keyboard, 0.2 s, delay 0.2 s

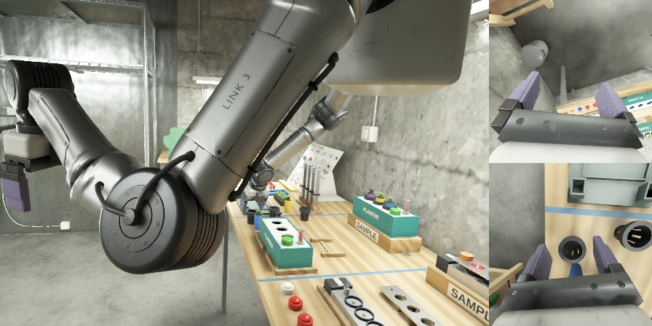R 45 391 1188, -17 91 37, 91 0 42, 70. L -324 151 495, -5 99 9, 32 -7 95, 94. Base. Camera 1345, 1 18 98, 100 -4 0

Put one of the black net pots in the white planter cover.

R> f3 x25
